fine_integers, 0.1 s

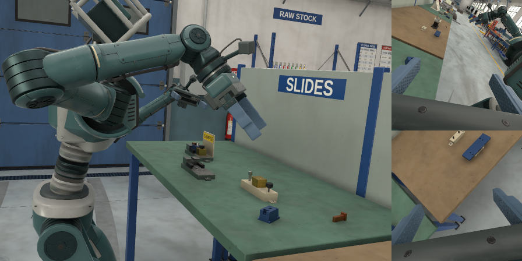R 304 -534 351, 58 -36 -73, -55 -84 -3, 110. L 408 212 333, -1 -99 -12, -97 -2 26, 110. Base. Camera -49 -1191 451, 32 93 -15, 95 -31 7
30350,-53361,35105,26436,-7993,10548,11000,40768,21174,33263,14152,-10915,9590,11000,0,0,0

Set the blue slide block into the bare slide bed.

30390,-53470,35033,26450,-8003,10537,11000,40801,21073,33271,14163,-10918,9582,11000,3368,-2395,-1090
